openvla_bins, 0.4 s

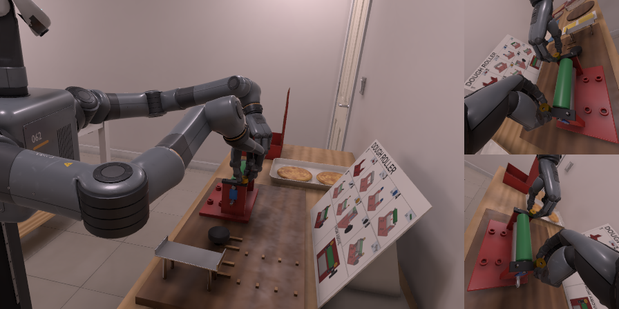R 32 62 894, -7 94 33, 70 -19 69, 16, tips 16 31 123, 25 64 124, 6 62 123, -13 41 59. L 72 5 1057, -6 94 34, -44 -33 84, 14, tips 21 -31 123, 25 -65 125, 6 -59 124, -13 -41 61. Camera 509, 7 -94 -33

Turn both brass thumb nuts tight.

128 128 128 121 233 166 3 129 129 128 128 128 128 128 128 128 128 129 127 128 128 128 121 234 167 0 125 133 131 128 126 129 128 124 130 128 127 126
